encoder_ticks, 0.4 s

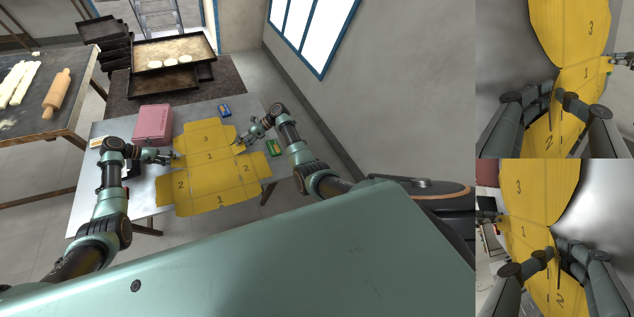R joints 28 11 63 58 -94 82, 558 -158 33, 0 74 -67, 9 -67 -74, 0, tips 0 -8 145, 12 8 146, -12 6 146. L joints 28 11 62 58 -95 81, 559 159 32, -1 -74 -67, -9 -66 74, 0, tips 0 7 144, 12 -8 147, -12 -6 146. Torso joints 731. Base. Camera 119 -19 676, 49 -14 -86, -28 -96 0
2361,2175,2765,2707,973,2981,0,0,-8,145,12,8,146,-12,6,146,2367,2175,2754,2706,971,2973,0,0,7,144,12,-8,147,-12,-6,146,731,0,0,2048

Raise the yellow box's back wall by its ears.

2368,2174,2750,2704,975,2975,0,0,13,134,12,-10,137,-12,-9,138,2376,2174,2739,2703,972,2968,0,0,-12,133,12,10,137,-12,9,139,731,13,0,2048
